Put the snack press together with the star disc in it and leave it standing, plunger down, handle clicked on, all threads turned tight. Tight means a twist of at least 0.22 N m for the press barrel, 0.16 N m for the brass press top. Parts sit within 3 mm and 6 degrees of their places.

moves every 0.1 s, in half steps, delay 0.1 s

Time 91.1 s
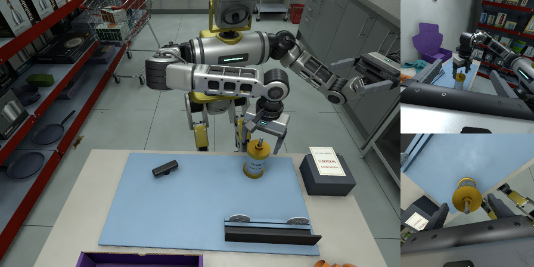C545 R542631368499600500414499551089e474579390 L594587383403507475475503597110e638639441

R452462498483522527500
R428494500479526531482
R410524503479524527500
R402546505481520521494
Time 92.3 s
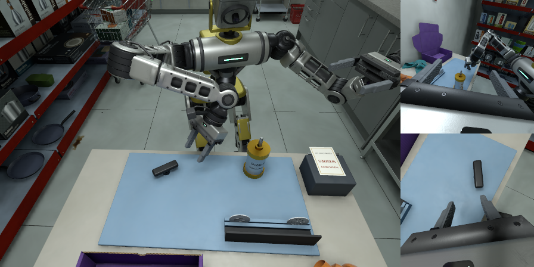C545 R486649371451583473445494583058e445578396 L594587383403507475475503597110e638639441

R428530504481514515500
R454518502488508510500
R478508501494504506500
hold
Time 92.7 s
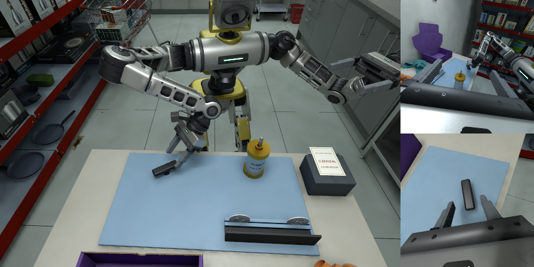C545 R472654372441573467452500588058e441581397 L594587383403507475475503597110e638639441

hold
hold
R496508496
R490518492
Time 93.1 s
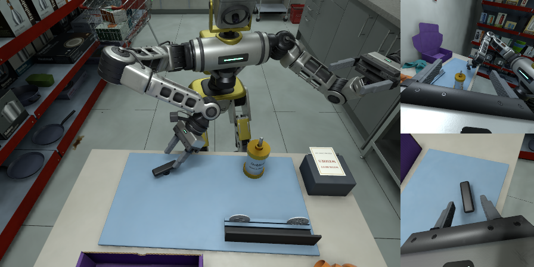C545 R472655372440573467453500588058e441581396 L594587383403507475475503597110e638639441

R480530487
R476534485500500500493
R476532487
R480524489500500500490
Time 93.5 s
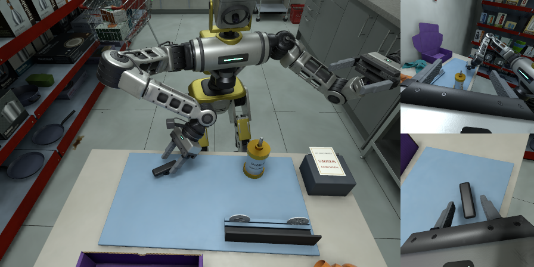C545 R468661369440573468453500588051e439585396 L594587383403507475475503597110e638639441

R486514494
R494508498
hold
hold
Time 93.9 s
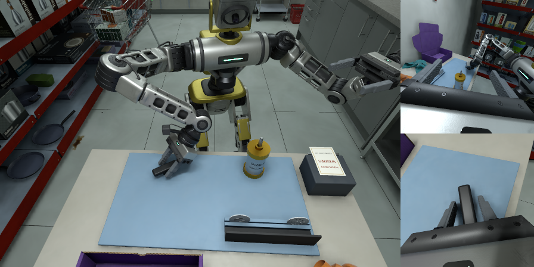C545 R465664368440573468453500588048e438586396 L594587383403507475475503597110e638639441

R500500500500500500460
R500500500500500500460
R500500500500500500473
hold
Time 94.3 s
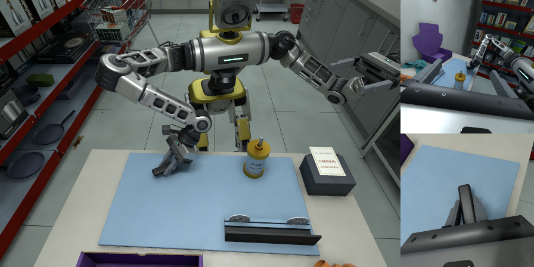C545 R465664368440573468453500588027e438586396 L594587383403507475475503597110e638639441

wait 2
R504490498502496498500
R514478498504492496500
R536462499510480492500
R558448500516466491500
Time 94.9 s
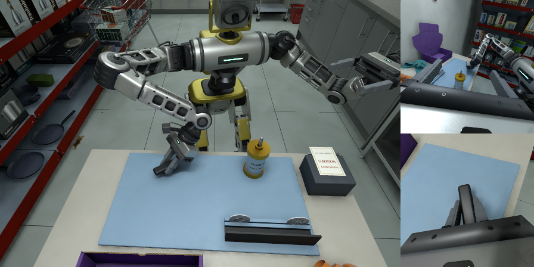C545 R468661368443575467449499586027e437585397 L594587383403507475475503597110e638639441

R578438499518454489500
R592434499518444487500
R598434499516444487500
R600436499512446486500
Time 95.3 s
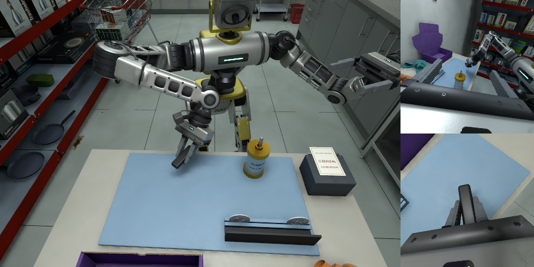C545 R485647368463584460421495561027e437579400 L594587383403507475475503597110e638639441

R600436497508450488500
R600436497504454492500e536470497
R600438499500456492500e542468497
R600438499498456492500
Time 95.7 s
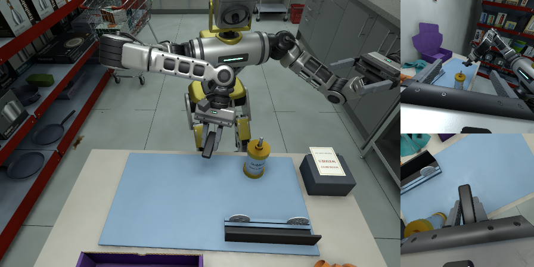C545 R510632367488588455403499525027e446571399 L594587383403507475475503597110e638639441

R600436499496456492500
R598438499494454494500
R592452499490448494500
R582470499486442492500
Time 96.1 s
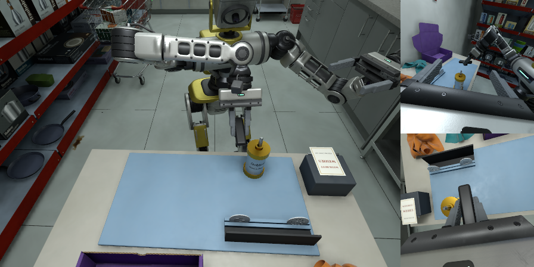C545 R531619367509587451401504489027e454568398 L594587383403507475475503597110e638639441

R566494498478434491500e488516494
R552512500470432491500
R534518501472444493500
R520514501480462495500
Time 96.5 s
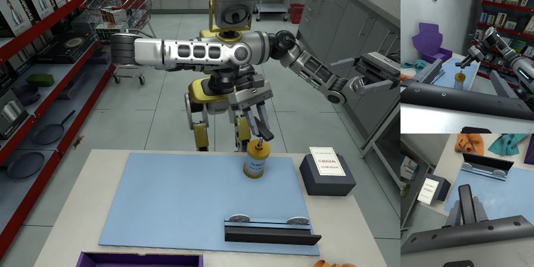C545 R543620367537576446416502445027e450573396 L594587383403507475475503597110e638639441

R510508500490482500500
hold
R500500500500500500500
hold
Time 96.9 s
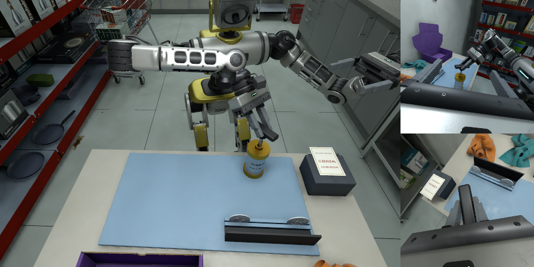C545 R544621367542573446421500439027e449574396 L594587383403507475475503597110e638639441

hold
R500504500
R500508500500500498500
R498512500
